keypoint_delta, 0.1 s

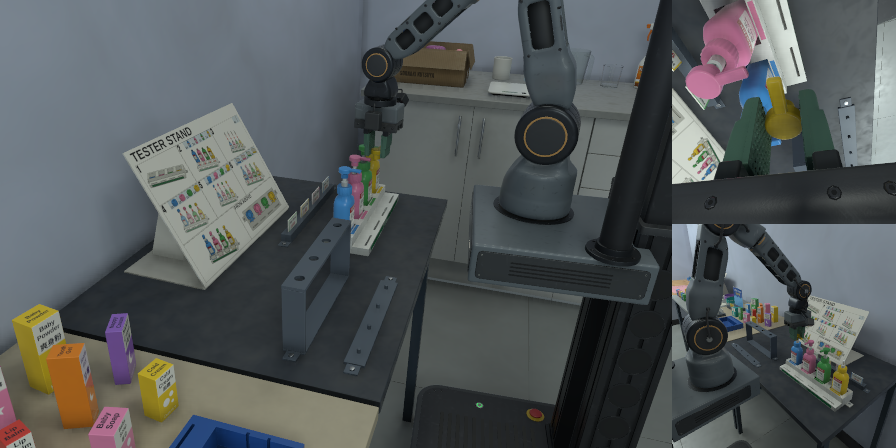R 101 393 1194, 0 100 -1, 92 0 -40, 25. Base. Camera 609, 1 44 90, 100 -2 0

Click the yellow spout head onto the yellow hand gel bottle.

R500498547513500507485500493 B500500500
